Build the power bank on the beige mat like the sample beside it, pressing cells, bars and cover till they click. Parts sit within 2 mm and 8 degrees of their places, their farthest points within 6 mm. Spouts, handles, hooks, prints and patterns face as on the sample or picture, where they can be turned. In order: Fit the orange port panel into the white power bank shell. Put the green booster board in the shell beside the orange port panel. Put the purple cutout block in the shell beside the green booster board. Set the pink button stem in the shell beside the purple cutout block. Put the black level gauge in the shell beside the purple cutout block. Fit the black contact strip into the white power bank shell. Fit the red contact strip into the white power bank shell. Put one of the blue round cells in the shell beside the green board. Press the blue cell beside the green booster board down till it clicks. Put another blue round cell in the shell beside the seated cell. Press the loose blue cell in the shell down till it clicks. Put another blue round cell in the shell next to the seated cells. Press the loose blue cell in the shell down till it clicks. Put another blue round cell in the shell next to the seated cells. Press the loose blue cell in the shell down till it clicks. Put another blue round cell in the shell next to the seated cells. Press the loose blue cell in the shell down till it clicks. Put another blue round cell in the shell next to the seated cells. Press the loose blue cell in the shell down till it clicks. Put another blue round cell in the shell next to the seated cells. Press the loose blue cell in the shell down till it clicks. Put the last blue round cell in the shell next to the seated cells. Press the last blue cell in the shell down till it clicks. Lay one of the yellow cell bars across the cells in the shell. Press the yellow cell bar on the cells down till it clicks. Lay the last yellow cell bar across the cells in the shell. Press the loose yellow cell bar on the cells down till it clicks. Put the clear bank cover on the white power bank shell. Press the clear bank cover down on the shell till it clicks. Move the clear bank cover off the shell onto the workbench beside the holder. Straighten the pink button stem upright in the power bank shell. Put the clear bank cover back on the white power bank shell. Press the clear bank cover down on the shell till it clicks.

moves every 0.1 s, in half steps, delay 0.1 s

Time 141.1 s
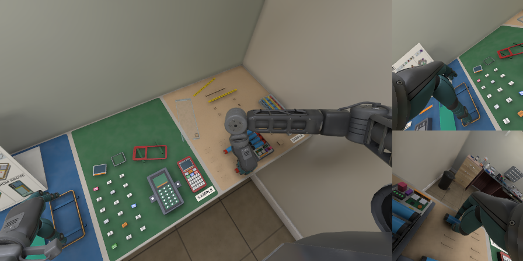C561 R556664305502600497548496412004t515534624i517561625m506544571r490540562e623590310 L421630256500600500551500414096t515512623i521394624m504394625r487393622e436594145

Rm500500497r500500497
hold
R501494498m500500497r500501497
R501484498
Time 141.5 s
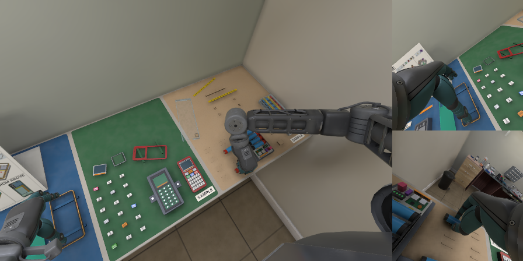C561 R557664304502600497548496412004t515534624i516561625m507544567r490541559e623590310 L421630256500600500551500414096t515512623i521394624m504394625r487393622e436594145

R500472504502518501500
R499464508506544502500m500500497r500501498
R502462518508564501500
R503464527508572501500
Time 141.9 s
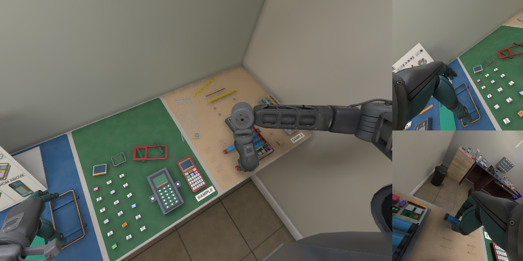C561 R557656307501600501516500401004t515534624i516561625m507544564r490542556e630585309 L421630256500600500551500414096t515512623i521394624m504394625r487393622e436594145

R501470537508574501500t502517494m500501499r500501499
R501478543508574501500
R501488548507574498500
R501494549507574498500
